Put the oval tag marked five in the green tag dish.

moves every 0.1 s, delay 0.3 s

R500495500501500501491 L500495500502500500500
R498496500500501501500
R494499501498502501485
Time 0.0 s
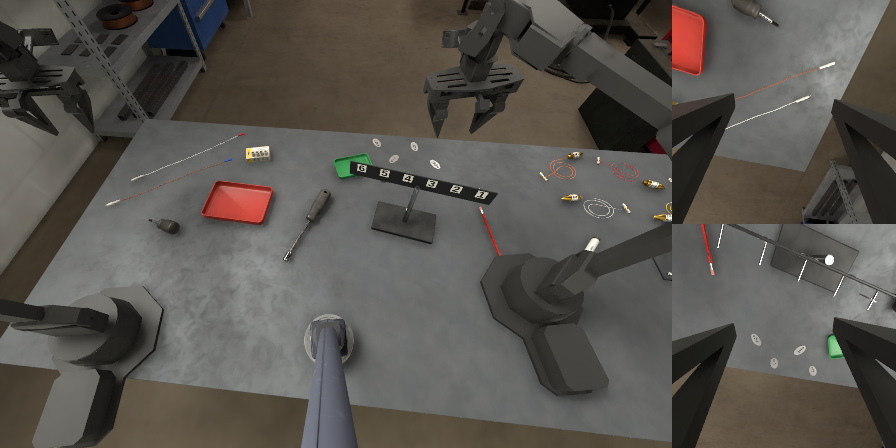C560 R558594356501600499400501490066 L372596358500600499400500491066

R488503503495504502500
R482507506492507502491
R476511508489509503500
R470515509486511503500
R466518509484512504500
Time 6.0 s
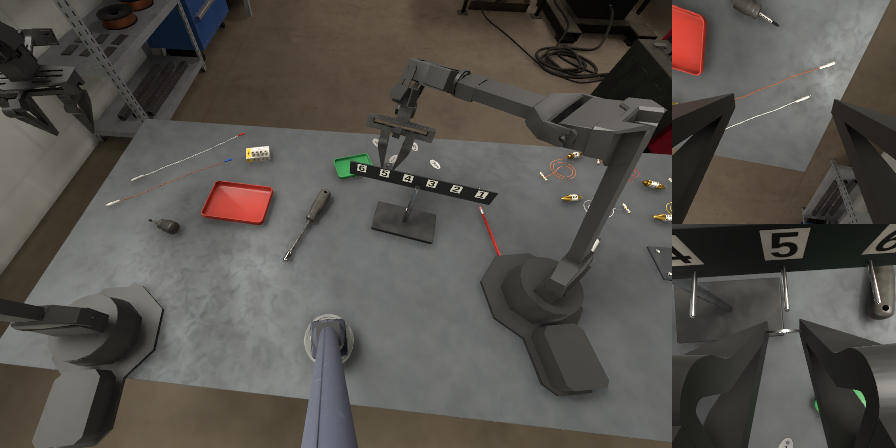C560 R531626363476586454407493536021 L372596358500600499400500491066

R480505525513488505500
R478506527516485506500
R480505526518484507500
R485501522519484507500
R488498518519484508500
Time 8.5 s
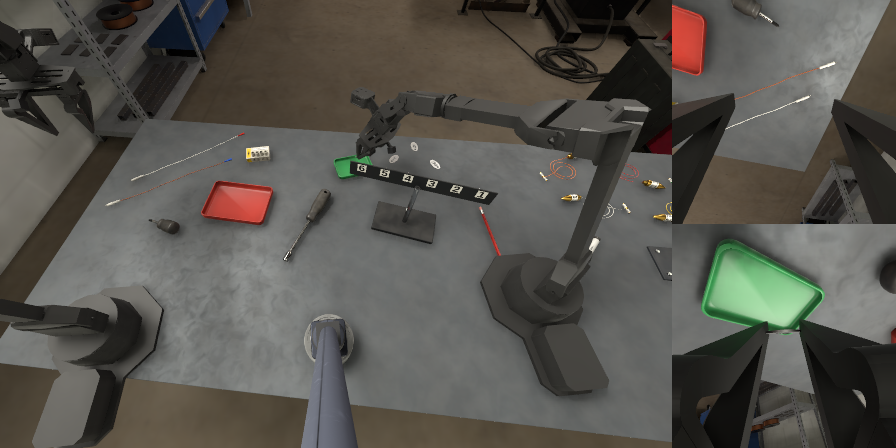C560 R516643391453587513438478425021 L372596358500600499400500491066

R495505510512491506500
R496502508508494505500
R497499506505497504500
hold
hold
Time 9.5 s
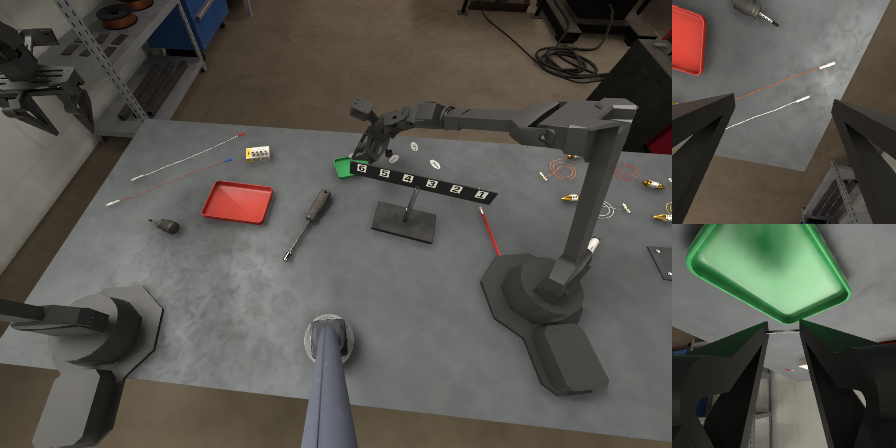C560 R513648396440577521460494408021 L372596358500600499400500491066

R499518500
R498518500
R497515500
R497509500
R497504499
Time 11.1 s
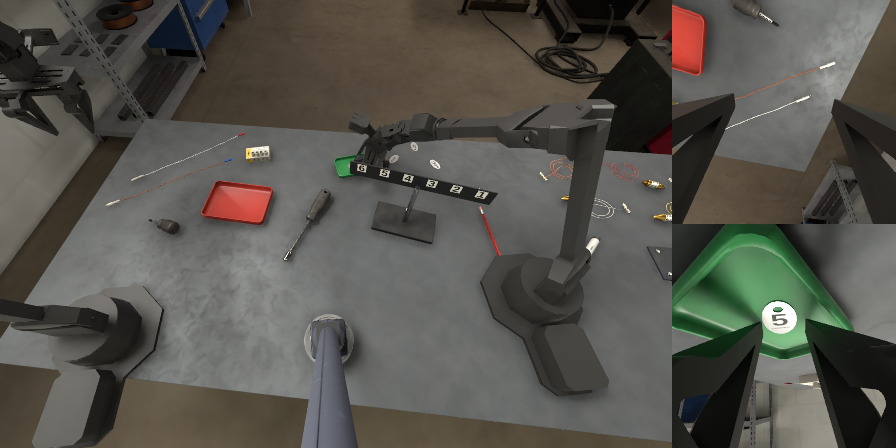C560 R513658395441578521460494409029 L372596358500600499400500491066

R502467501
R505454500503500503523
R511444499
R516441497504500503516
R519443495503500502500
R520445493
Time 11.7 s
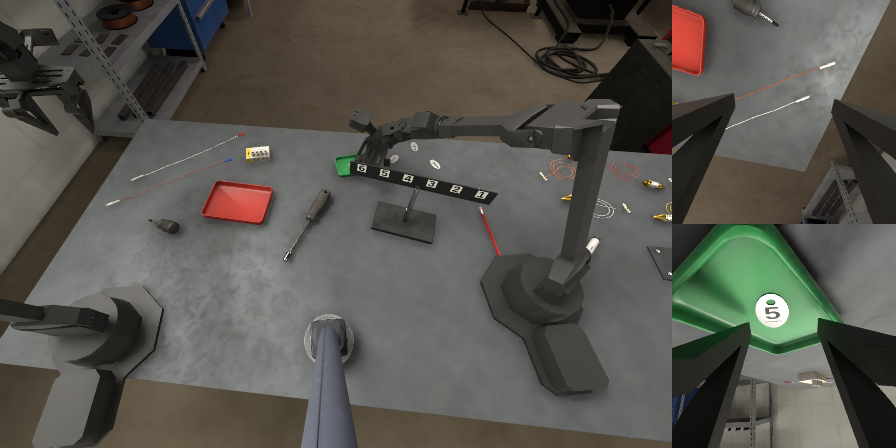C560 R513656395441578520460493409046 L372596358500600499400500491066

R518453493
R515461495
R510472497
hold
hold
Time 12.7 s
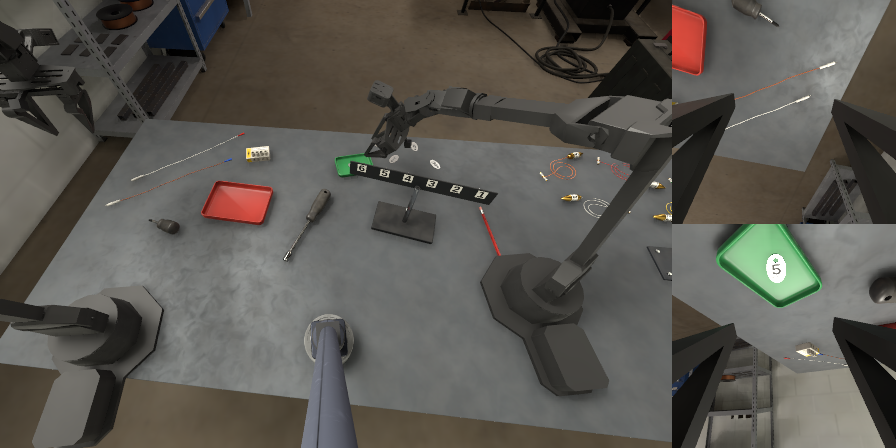C560 R522635392440577521460494409066 L372596358500600499400500491066

hold
hold
hold
hold
hold
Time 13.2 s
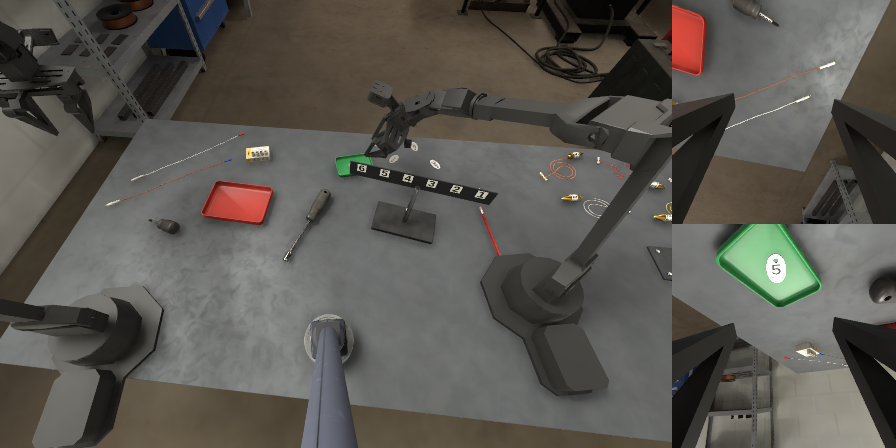C560 R523635392440577521460494409066 L372596358500600499400500491066

done
